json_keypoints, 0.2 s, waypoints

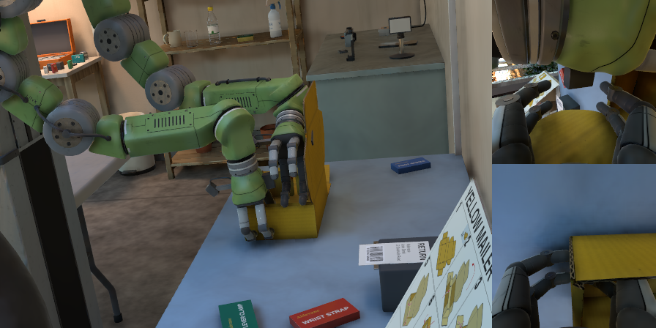R 471 -112 8, 14 5 -99, 0 100 5, 5, tips 18 -11 127, 18 10 127, -18 10 127, -18 -11 127. L 539 -141 125, 4 -85 -53, 4 53 -85, 73, tips 19 46 145, 18 -43 146, -18 -43 145, -18 46 145. Base. Camera 766 -1411 594, -22 93 -30, 97 19 -13
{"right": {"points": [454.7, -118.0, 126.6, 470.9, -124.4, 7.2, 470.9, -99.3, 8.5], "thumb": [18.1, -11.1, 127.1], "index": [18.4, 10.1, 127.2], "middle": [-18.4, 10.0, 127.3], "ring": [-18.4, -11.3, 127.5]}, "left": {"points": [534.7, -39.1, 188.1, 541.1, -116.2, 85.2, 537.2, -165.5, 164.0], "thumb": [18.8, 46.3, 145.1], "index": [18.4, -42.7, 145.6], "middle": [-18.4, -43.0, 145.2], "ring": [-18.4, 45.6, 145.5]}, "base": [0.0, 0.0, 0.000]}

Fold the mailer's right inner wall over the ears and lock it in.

{"right": {"points": [455.0, -118.4, 127.3, 471.6, -122.0, 8.1, 471.5, -102.0, 9.2], "thumb": [18.2, 0.3, 119.9], "index": [18.4, -9.0, 113.7], "middle": [-18.4, -9.4, 113.0], "ring": [-18.4, 9.2, 112.7]}, "left": {"points": [534.6, -38.7, 181.1, 540.4, -115.4, 77.3, 536.3, -165.9, 158.4], "thumb": [18.3, 48.4, 144.9], "index": [18.4, -43.6, 146.2], "middle": [-18.4, -43.6, 145.2], "ring": [-18.4, 50.8, 145.5]}}
